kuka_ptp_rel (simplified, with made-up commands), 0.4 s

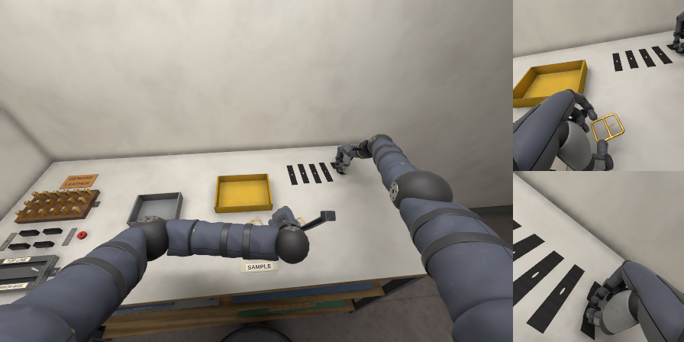R joints 68 17 -1 6 37 -47 -42, 743 -353 15, -3 10 -99, 98 20 0, 4, tips 15 29 124, 16 52 126, 6 44 74, -10 40 66, -21 39 60. L joints 51 5 -91 103 8 -93 125, 442 -120 44, 17 -39 -91, -92 -40 0, 21, tips 17 -21 107, 17 -70 108, 6 -44 67, -10 -42 59, -21 -40 54. Torso joints 769. Base. Head 0 46. Camera 129 0 622, 69 0 -72, 0 -100 0

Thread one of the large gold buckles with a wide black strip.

R: PTP_REL {A1 1.06, A2 -0.01, A3 -0.13, A4 -1.53, A5 -0.11, A6 0.07, A7 -0.33}
R: GRIP(0.3)
R: SET_thumb({thumb_x 0.3, thumb_y 10.3, thumb_z -2.0})
R: SET_index({index_x 2.3, index_y -8.8, index_z -3.6})
R: SET_middle({middle_x 0.2, middle_y 0.0, middle_z -2.5})
R: SET_ring({ring_x 0.2, ring_y 0.0, ring_z -2.2})
R: SET_little({little_x -0.3, little_y 0.0, little_z -2.1})
L: PTP_REL {A1 0.01, A2 -0.02, A3 0.02, A4 -0.10, A5 0.03, A6 0.06, A7 -0.03}
L: GRIP(16.6)
